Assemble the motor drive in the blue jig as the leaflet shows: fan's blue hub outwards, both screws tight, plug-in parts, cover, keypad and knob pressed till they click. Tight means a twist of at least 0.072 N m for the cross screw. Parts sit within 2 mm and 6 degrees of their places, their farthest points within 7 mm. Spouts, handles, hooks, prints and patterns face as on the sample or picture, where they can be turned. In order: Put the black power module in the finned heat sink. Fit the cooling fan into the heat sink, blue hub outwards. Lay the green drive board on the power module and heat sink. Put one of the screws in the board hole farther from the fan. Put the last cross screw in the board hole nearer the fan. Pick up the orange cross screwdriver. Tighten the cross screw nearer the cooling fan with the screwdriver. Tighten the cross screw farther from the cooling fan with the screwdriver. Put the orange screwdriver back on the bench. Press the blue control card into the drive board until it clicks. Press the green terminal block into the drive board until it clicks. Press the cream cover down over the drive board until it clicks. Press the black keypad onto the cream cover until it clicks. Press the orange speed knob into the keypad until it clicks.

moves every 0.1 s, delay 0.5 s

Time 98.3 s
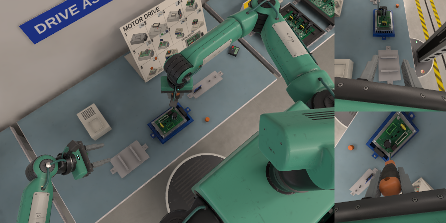C570 R509717346499600501406500467032e585665400 L446714288563569535547501412048e425662178

R502500500500447499500
R501503500500460499500
R501505500500478500500
R501506500500509501500
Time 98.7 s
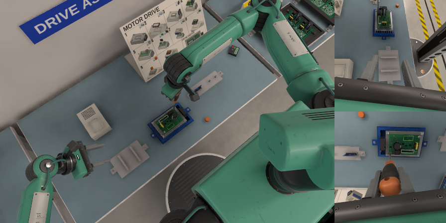C570 R509717346499600501452500412032e585662400 L446714288563569535547501412048e425662178

R501506500500538501500
R501506500500552501500
R501506500500555501500
R501506500500556501500
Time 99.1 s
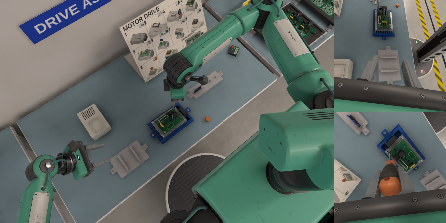C570 R509717346500600501517501402032e584661400 L446714288563569535547502412048e425662178

R501506500500555501500
R501506500500555502500e502506500
R501506499500555502500
R501507499500555502500
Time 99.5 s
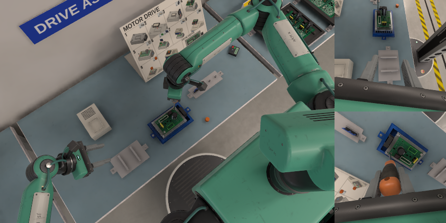C570 R509717346500600501465501406032e584663400 L446714288563569535547501412048e425662178

R501507500500555502500
R501507500499556502500
R500507500499556502500
R500507500500555502500
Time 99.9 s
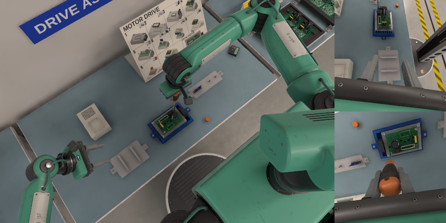C570 R509717346500600502408501461032e584664400 L446714288563569535547502412048e425662178

R500507500500555502500
R500507500501556502500
R501507501501555502500
R501507501501555503500
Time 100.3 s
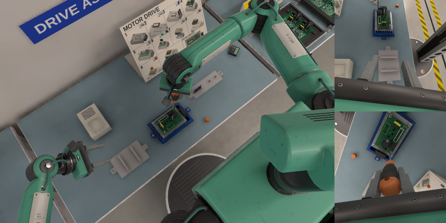C570 R509717346501600501408500540032e584668400 L446714288563569535547501412048e425662178

R501507501502556502500
R501507501502556501500
R501507502502555501500
R501507502502555501500
